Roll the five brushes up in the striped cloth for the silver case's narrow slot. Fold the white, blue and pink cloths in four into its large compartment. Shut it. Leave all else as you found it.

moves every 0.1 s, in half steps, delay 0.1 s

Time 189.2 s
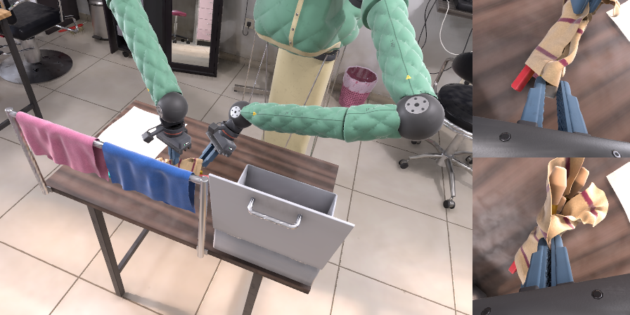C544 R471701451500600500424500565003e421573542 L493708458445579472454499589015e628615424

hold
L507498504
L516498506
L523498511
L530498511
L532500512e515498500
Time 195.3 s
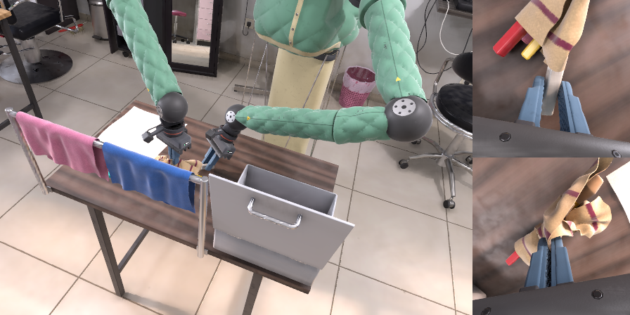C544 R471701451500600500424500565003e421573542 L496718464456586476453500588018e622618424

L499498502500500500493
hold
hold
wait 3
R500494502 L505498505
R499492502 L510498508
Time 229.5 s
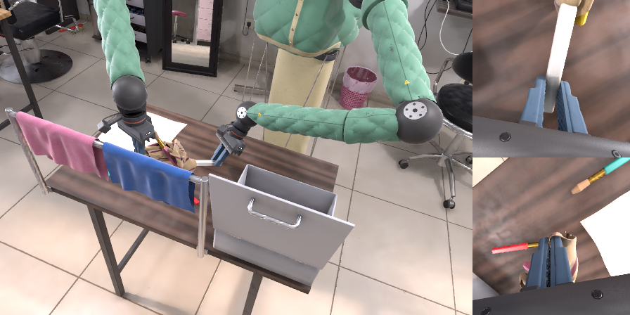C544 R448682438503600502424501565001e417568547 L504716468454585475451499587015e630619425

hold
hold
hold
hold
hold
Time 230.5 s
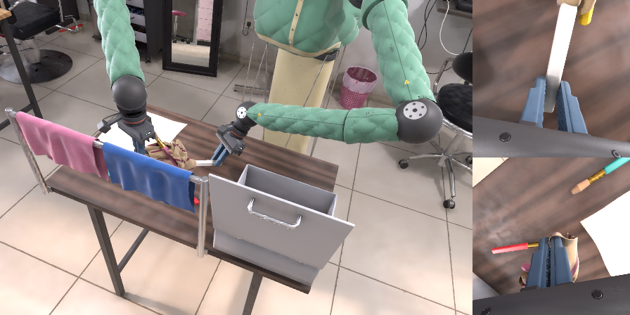C544 R448682438503600502424501565001e417568547 L504716468454585475451499587015e630619425

hold
hold
hold
hold
hold
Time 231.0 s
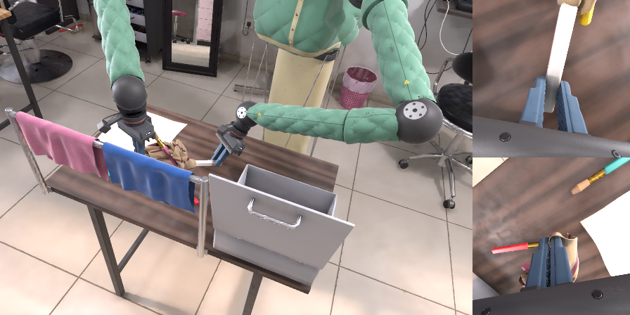C544 R448682438502600502424501565001e417568547 L504716468454585475451499587015e630619425

hold
hold
hold
hold
hold
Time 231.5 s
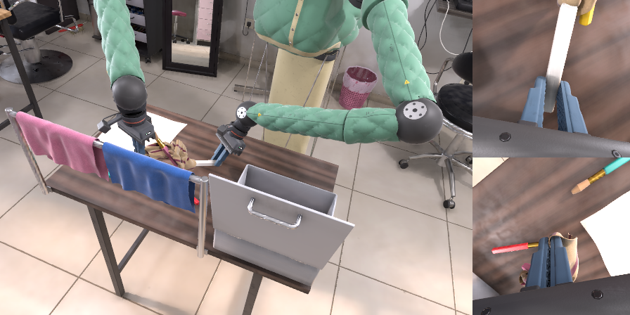C544 R448682438502600502424501565001e417568547 L504716468454585475451499587015e630619425

hold
hold
hold
hold
hold
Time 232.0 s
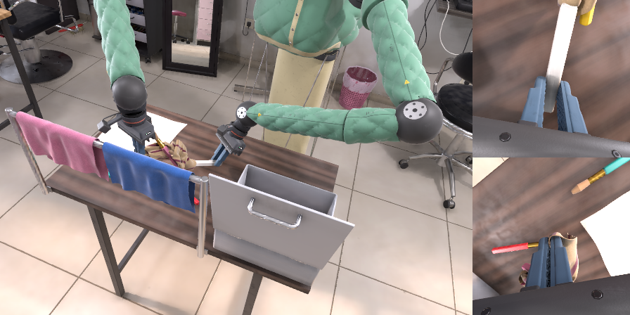C544 R448682438502600502424501565001e417568547 L504716468454585475452500587015e630619425

hold
hold
hold
hold
hold
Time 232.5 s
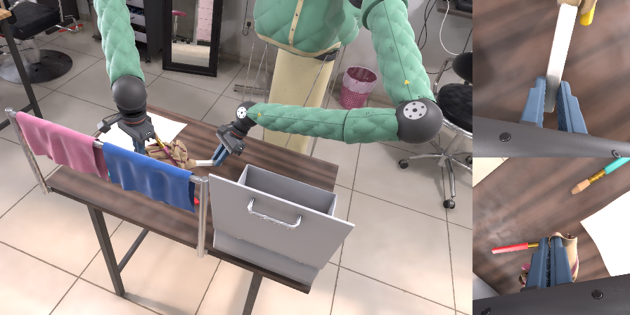C544 R448682438502600502424501565001e417568547 L504716468454585475452500587015e630619425

hold
hold
hold
hold
R489484497
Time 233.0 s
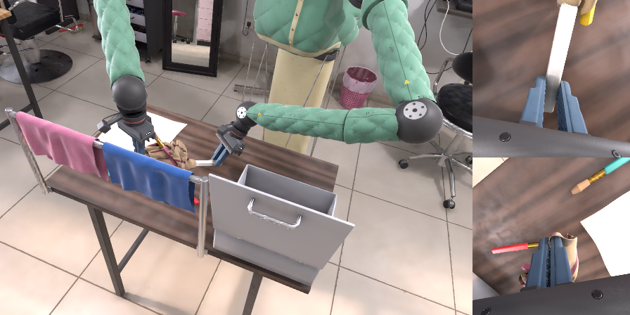C544 R448682438502600502424501565001e417568547 L504716468454585475452500587015e630619425

R494484500
R500486500
R505490503
R512494507
R515496509
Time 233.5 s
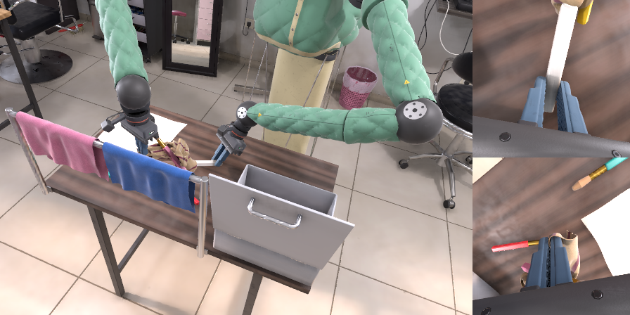C544 R449682439502600501424500565001e417567547 L504716468454585475452500588015e630619425

R518500512e509502487
R520504513
R519506512
R517510510
R513512509
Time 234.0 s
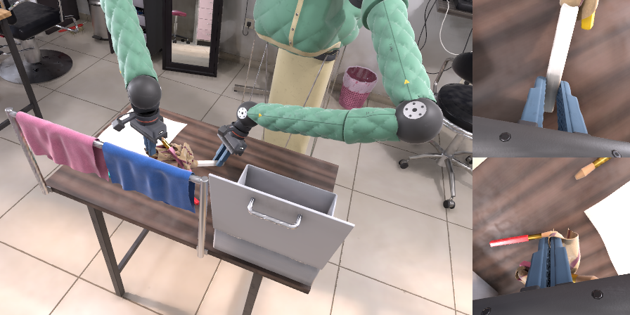C544 R455684442500600500424500565001e418566547 L506717469456586476452500588015e630619425

R508514508
R503516505
R499518504
R495522505
R493522506
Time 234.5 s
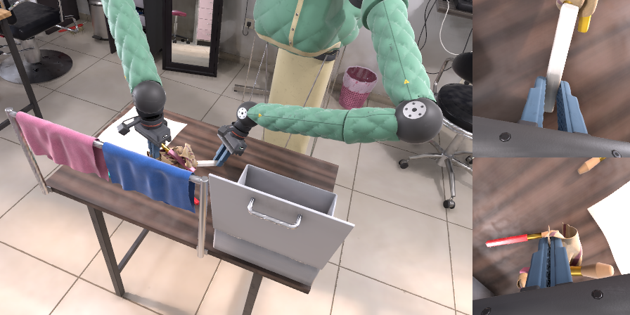C544 R457689443500600500424500565001e418569546 L506718469456587476453500588015e630619425

R491524506
R491526506e507530488
R491530506e509532485
R491530506e507536488
R489528507e507536488
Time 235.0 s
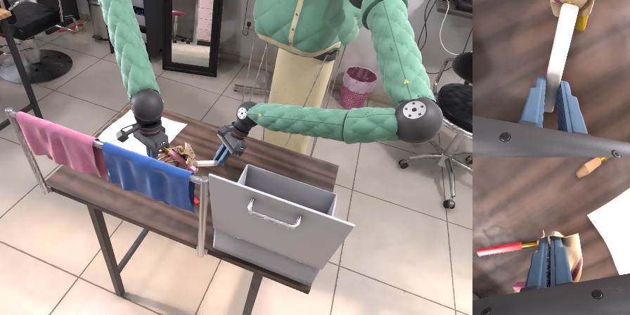C544 R455697444500600500424500565001e418573546 L506718469456587476453500588015e630619425

R491528506
R493526504
R493526506
R495524503
R494522501
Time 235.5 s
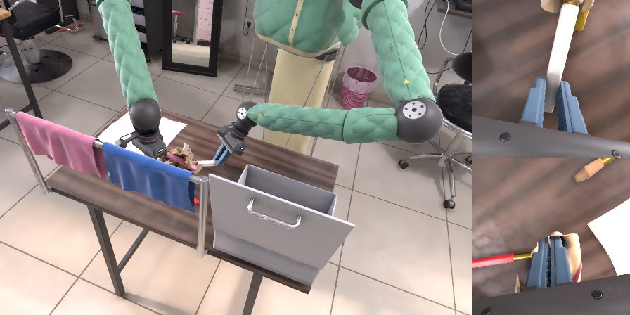C544 R453705445500600500424500565001e418578545 L506718469456587477453500588015e630619425

R494522501
R494520501
R494518500e513528484
R494516500e514526482
R494514500
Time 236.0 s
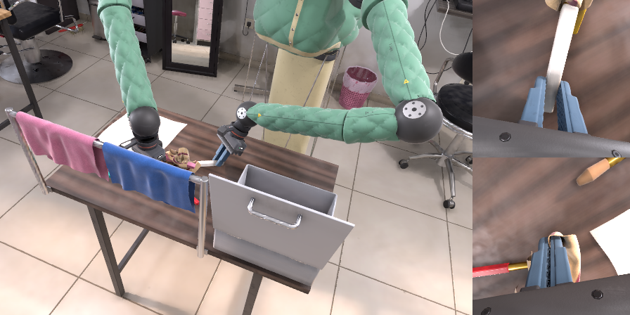C544 R452711445501600500424500565001e419583544 L505717469456587477453500588015e629619425

R496510501
R498508500
R498506499
R498504500
hold
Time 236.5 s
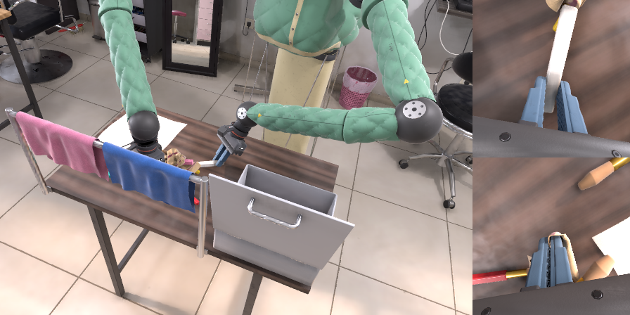C544 R451714444500600500424500565001e420585544 L506718469456587477452500588015e630619425

hold
hold
hold
hold
hold
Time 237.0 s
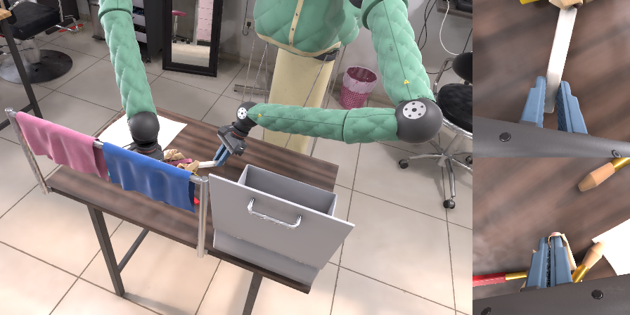C544 R451714444500600500424500565001e420585544 L506718469456587476452500588015e630619425

hold
hold
hold
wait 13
R499496502500500500538
hold
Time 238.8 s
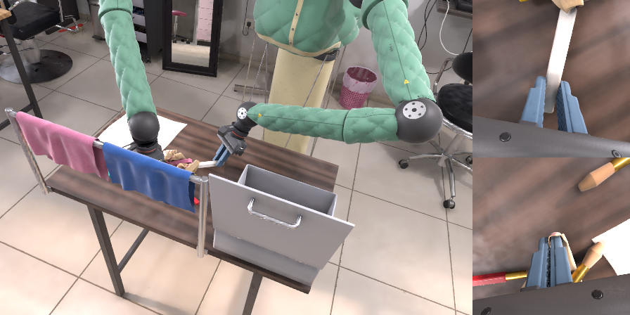C544 R451714444500600500424500565001e420585544 L506718469456587476452500588015e630619425

hold
R500498502
hold
hold
hold
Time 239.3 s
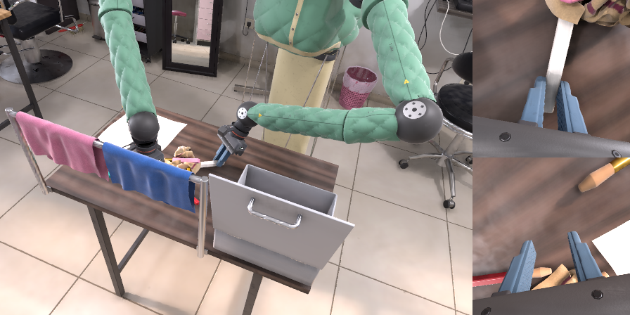C544 R451714444500600500424500565039e420585543 L506718469456587476453500588015e630619425

hold
hold
hold
hold
hold
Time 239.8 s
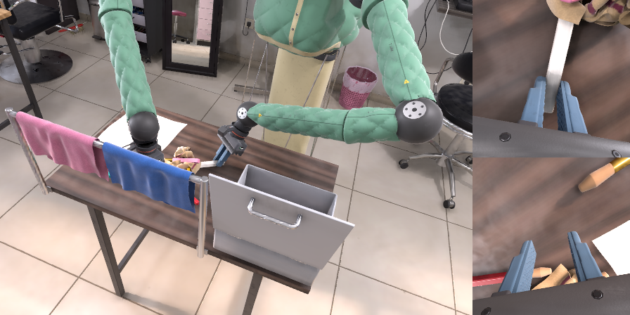C544 R451714444500600500424500565039e420585543 L506718469456587476453500588015e630619425

hold
R499492502498496500500
R496486501498492500500
R494480501500488500500
R494476501500486500500
R494474500500484500500
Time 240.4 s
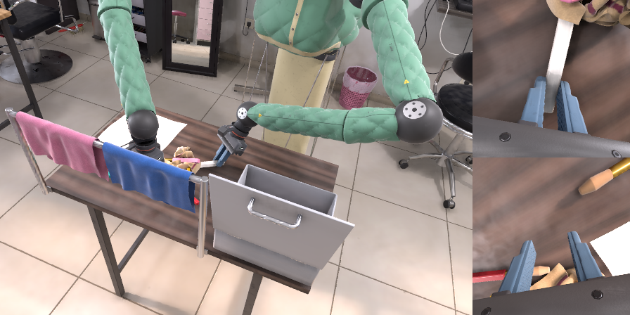C544 R451713444500600499422500562039e419584544 L506718469456587476453500588015e630619425

R494472500500482500500
R492468500500478500500e504498493
R492466500500476500500
R493466498500474500500
R496468501500472500500
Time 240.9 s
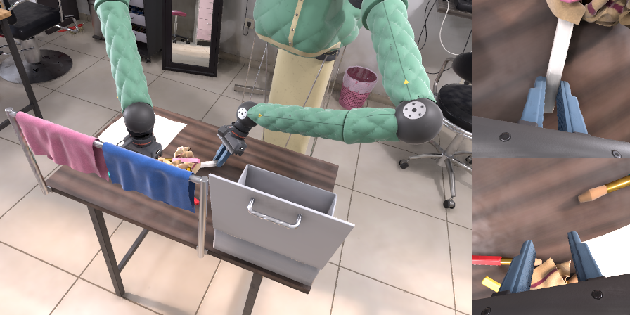C544 R449705443500600500411500546039e418580546 L506718469456587476453500588015e630619425

R499472502500472500500
R499474502500472500500
R500474502500472500500e506504492
R500474502500472500500e505498495
R503474503500472500500
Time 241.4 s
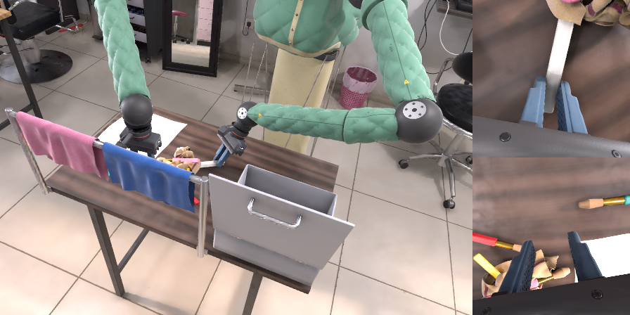C544 R448699443500600500402500522039e417577548 L506718469456587476453500588015e630619425

R501478506500472500500
R501476504500472500500
R501476504500472500500
R503476503500472500500
R503478505500472500500e505500495
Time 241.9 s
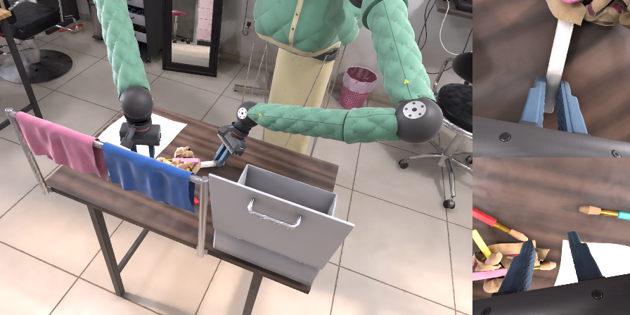C544 R448693443500600500400500496039e416574549 L506718469456587476453500588015e630619425

R505478505500472500500
R505478505500472500500
R505478505500472500500
R505480505500472500500
R508482506500472500500
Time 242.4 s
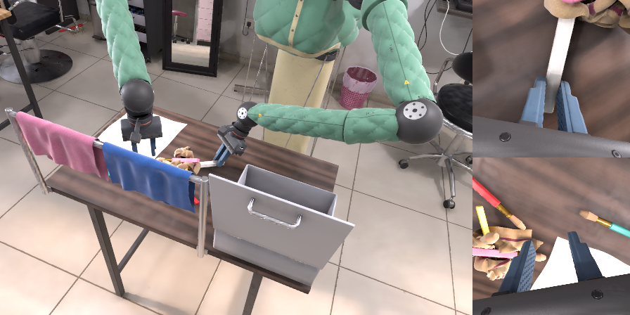C544 R449688444500600500404500473039e415572551 L506717469456587476453500588015e630619425

R508482506500472500500e504504493
R508482506500472500500e504504493
R508484506500472500500e506506490
R511488510500472500500
R512484507500472500500
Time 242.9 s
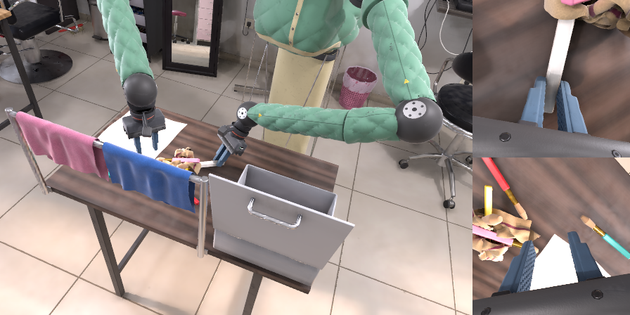C544 R451684444500600500414500449039e414570551 L506718469456587476453500588015e630619425

R512486507500474500500
R513488509500476500500
R511490510498476500500
R510492508498478500500
R512494507500480500500e509508485
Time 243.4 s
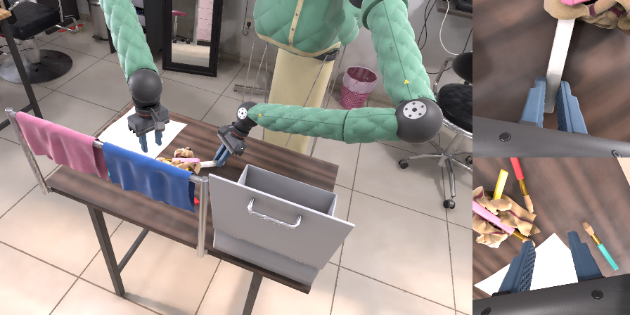C544 R455681446500600500431500428039e414569552 L506718469456587476453500588015e630619425

R513494509500482500500
R510494508500484500500
R508496508500486500500
R508498506500488500500
R508498506500490500500
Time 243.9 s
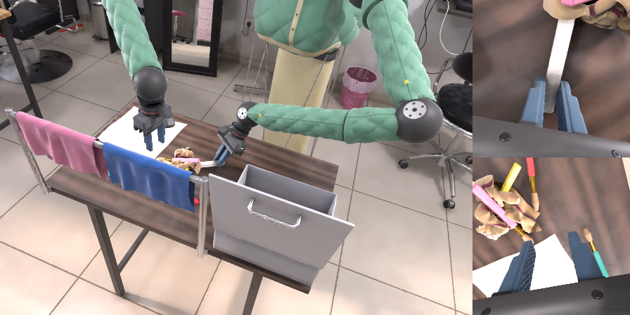C544 R458681447500600500443500418039e414568552 L506718469456587476453500588015e630619425

R508496506500492500500
R505496505500494500500
hold
R501498504
hold
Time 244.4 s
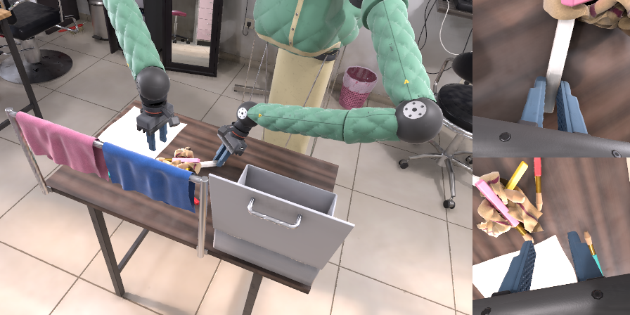C544 R459681448500600500449500414039e414568552 L506718469456587476453500588015e630619425

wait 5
R509498510499498496494
R519500518497496495500
R529504524496494493500e495516505
R536506528496492493500
R541508531496492491500
